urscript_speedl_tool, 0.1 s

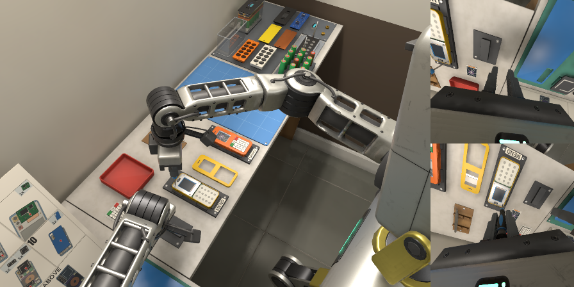R -79 650 426, 1 100 0, 7 0 -100, 16. L -118 698 274, -10 98 18, -47 11 -88, 20. Base. Camera 759, 2 79 61, 100 -3 0

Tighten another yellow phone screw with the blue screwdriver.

speedl(in_tool([-0.003, 0.002, 0.007, 0.00, 0.00, 0.00]), a=5) # right
rq_move(255) # right
speedl(in_tool([0.000, 0.000, 0.000, 0.00, 0.00, 0.00]), a=5) # left
rq_move(208) # left
set_base([0.000, 0.000, 0.00])
